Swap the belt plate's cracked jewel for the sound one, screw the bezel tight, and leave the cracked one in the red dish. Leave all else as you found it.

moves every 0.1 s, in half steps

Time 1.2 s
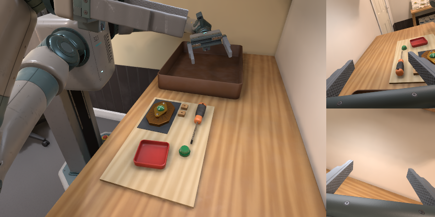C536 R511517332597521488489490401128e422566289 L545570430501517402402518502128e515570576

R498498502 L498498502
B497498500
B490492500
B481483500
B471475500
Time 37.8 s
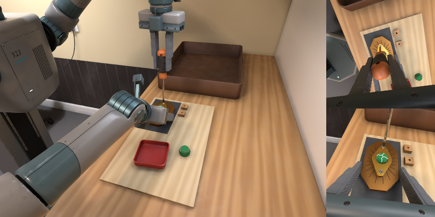C536 R495608391523563574596500470088e427570275 L499569404500600501587500450033e456485476

L495496506500638500500e534542525
L495498506498642500500
L495498506498644500500
L495498506500644500500
L497498506500644500500
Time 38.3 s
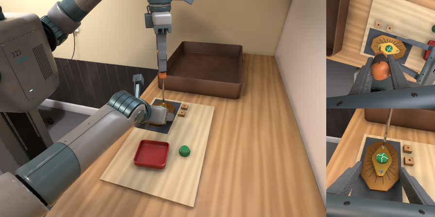C536 R495608391523563574595500470088e427570275 L498568405500600500503500400033e463494482

L498498504500644500500e529546511
L500498504500644500500
L499498506500644500500
L499498506500644500500
L499498506500646502500e522542504
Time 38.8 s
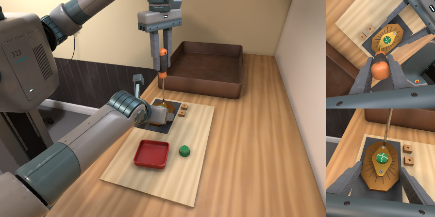C536 R495608391523563574595500470088e427570275 L499568405500600500415500447033e468503485

L500498504500646502500
L502498504500644500500
L502498502500644500500
L502498502500644500500
L502498502500644500500e516536495
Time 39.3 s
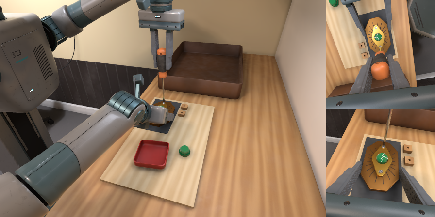C536 R495608391523563574595500470088e427570275 L499568406500600500412500547033e472511486

L500498500500644500500
L500498500500646500500
L500498500500646500500
L500500500500644500500e513532489
L500500500500644500500
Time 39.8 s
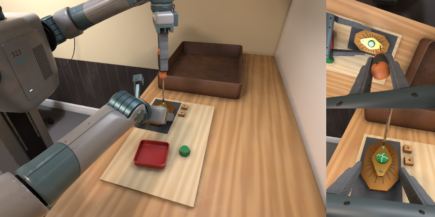C536 R495608391523563574595500470088e427570275 L500568405500600500496500600033e475518485

L498502498500636500500
L498506500500598500500
L498512500500546500500
L498510504500474500500
L498506504500416500500e496488504
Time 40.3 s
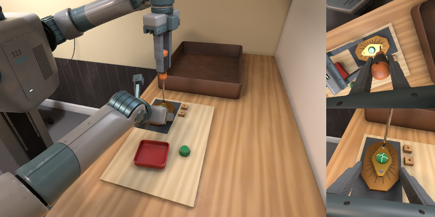C536 R495608391523563574595500470088e427570275 L500570405500600500551500586033e476521484

L497506506500376500500
L497504506500360500500
L495504506500356500500
L495504506500354500500e490474503
L495504506500354500500
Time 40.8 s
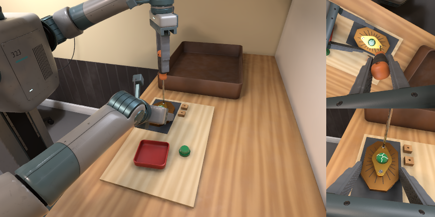C536 R495608391523563574595500470088e427570275 L500570405500600500460500592033e474516485

L494504503500352500500
L494504503500352500500
L494504501500352500500e486468499
L494504501500354500500
L494504501500354500500
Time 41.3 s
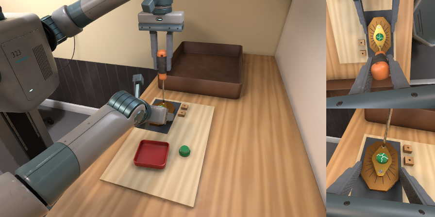C536 R495608391523563574595500470088e427570275 L499570406500600500401500511033e471509486

L494504499500354500500
L496504500500352500500e483466492
L496504500500352500500
L496504500500352500500
L496504498500354500500e477460484
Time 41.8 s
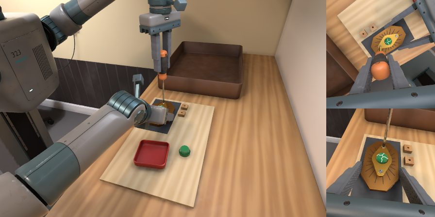C536 R495608391523563574595500470088e427570275 L499570405500600500440500420033e467501484

L498504498500354500500
L498504498500354500500
L498504498500352500500
L500504500500352500500
L500504500500352500500e470458471
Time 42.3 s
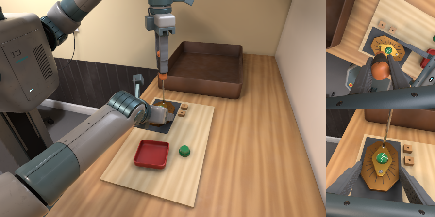C536 R495608391523563574595500470088e427570275 L499570404500600500539500408033e462492481

L500504500500352500500
L500504500500360500500
L500504502500400500500
L500504502500444500500
hold
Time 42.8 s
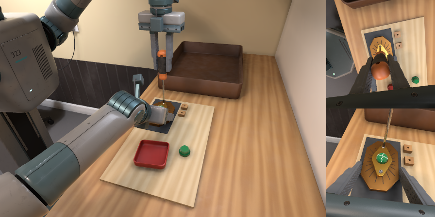C536 R495608391523563574595500470088e427570275 L499570404500600500594500467033e456485476

hold
hold
hold
L498496502
L498488502500506500500
L496488504500546500500
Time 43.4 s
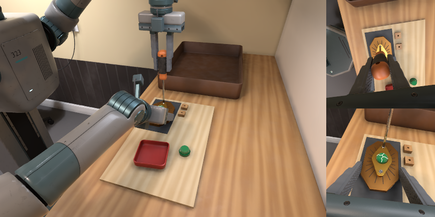C536 R495608391523563574595500470088e427570275 L499569404500600501595500469033e456484476

L496488504500590500500
L496494504500624500500
L496498504498638500500
L496498504498642500500
L495498506500644500500e532546519
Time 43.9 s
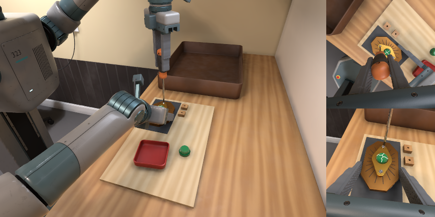C536 R495608391523563574595500470088e427570275 L499568404500600500543500410033e461491481

L495498506500644500500
L495498506500644500500
L497498506500644500500
L499498506500644500500e525544510
L499498506500644502500
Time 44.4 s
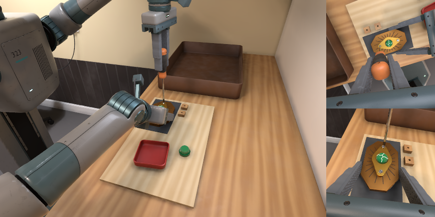C536 R495608391523563574595500470088e427570275 L499568405500600500444500417033e467500485

L500498504500644502500
L500498504500644500500
L500498504500644500500e520540502
L500498504500646500500
L502498504500646500500
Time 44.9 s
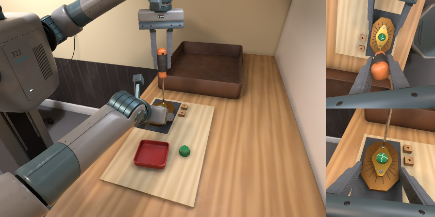C536 R495608391523563574595500470088e427570275 L499568405500600500400500507033e471508486

L502500504500644500500
L502500502500644500500e514536495
L502498502500644500500
L502496500500644500500
L500498500500644500500
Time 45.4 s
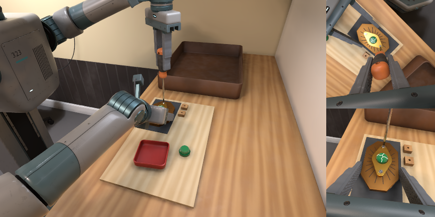C536 R495608391523563574595500470088e427570274 L500568406500600500456500590033e474516486

L500500498500644500500e511528489
L500500498500646500500
L498500498500638500500
L498506500500598500500e507518493
L496512502500546500500e500498498
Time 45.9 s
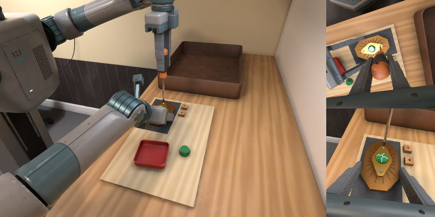C536 R495608391523563574595500470088e427570274 L500569405500600500549500587033e476521484

L498510504502474498500e492476503
L496506504500416500500e490470505
L497506506500376500500
L497506506500360500500
L497504506500356500500
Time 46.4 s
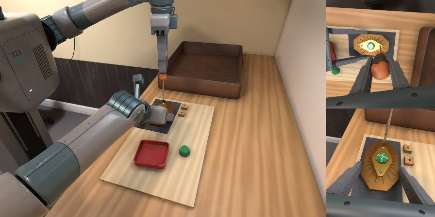C536 R495608391523563574595500470088e427570275 L500570405500600500500500600033e474515485

L495504506500354500500e488470501
L495504506500354500500
L496504504500352500500
L494504503500352500500e484468497
L494504503500354500500
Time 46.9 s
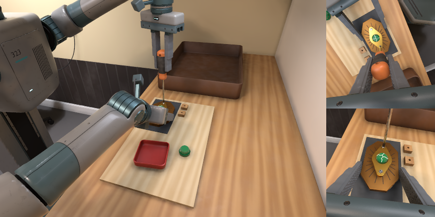C536 R495608391523563574595500470088e427570275 L499570406500600500414500551033e471508486

L494504501500358500500e488478497
L494504501500362500500
L496504500500360500500
L496504500500358500500
L496504500500356500500
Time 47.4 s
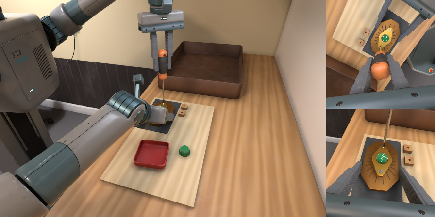C536 R495608391523563574595500470088e427570275 L499570405500600500411500454033e468502485

L496504498500354500500e477460484
L496504498500354500500
L496504498500354498500
L498504498500354498500
L500504498500352500500
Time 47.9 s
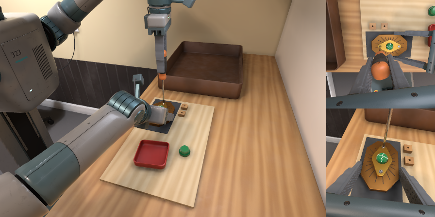C536 R495608391523563574595500470088e427570275 L498569405500600500494500400033e462493481

L500504500500352500500e470460471
L500504500500352500500
L500504500500354498500
L502504500500356498500
L502504502500390500500
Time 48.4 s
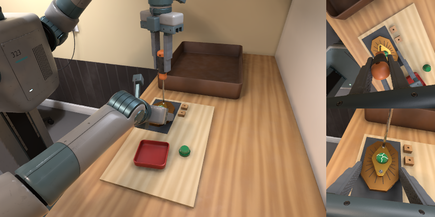C536 R495608391523563574595500470088e427570275 L499569404500600500583500445033e456484476

L500504502500436500500
hold
hold
hold
hold
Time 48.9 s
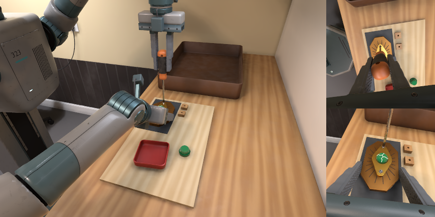C536 R495608391523563574595500470088e427570275 L499569404500600500595500470033e454482474

L498496502
L498488502500506500500
L498488502500544500500
L496488502500590500500
L496494504500624500500e534538527
L496496504498638500500
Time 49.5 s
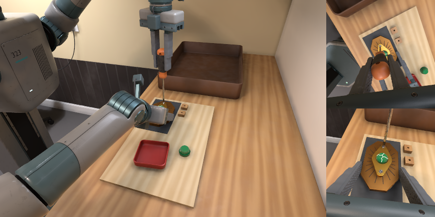C536 R495608391523563574596500470088e427570275 L499568404500600501576500435033e456485476

L495498506500642500500
L495498506500644500500
L495498506500644500500e532548521
L497498506500644502500
L497498506500644502500
